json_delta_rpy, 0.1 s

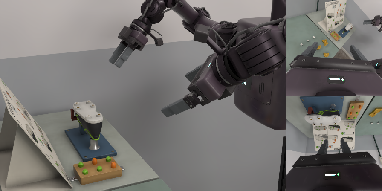R 438 -346 308, 65 7 -75, -12 99 -1, 41. L 457 204 376, 36 -75 -55, -71 -60 36, 110. Base. Camera 808 945 656, -32 -89 -33, -94 34 -1

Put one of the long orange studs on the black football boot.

{"right": {"position": {"x": 2.1, "y": 3.6, "z": -3.5}, "rotation": {"roll": 0.0, "pitch": 0.8, "yaw": -0.1}, "grip": 0.29}, "left": {"position": {"x": 0.1, "y": 0.4, "z": 0.0}}}
